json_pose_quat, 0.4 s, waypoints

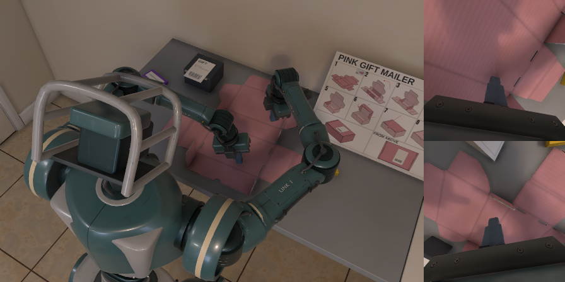R 601 -161 962, 11 9 -99, -75 -65 -15, 0. L 438 -111 892, 15 -26 -95, 28 -91 30, 0. Base. Camera -262 -360 1964, 54 27 -80, 45 -90 0
{"right": {"position": [0.601, -0.161, 0.962], "rotation": [0.066, -0.907, 0.414, -0.032], "gripper": 0.000}, "left": {"position": [0.438, -0.111, 0.892], "rotation": [0.142, 0.976, 0.154, 0.056], "gripper": 0.000}, "base": [0.000, 0.000, 0.000]}

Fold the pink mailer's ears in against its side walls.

{"right": {"position": [0.634, -0.179, 0.972], "rotation": [0.065, -0.831, 0.551, -0.044]}, "left": {"position": [0.436, -0.113, 0.873], "rotation": [0.144, 0.975, 0.160, 0.058]}}
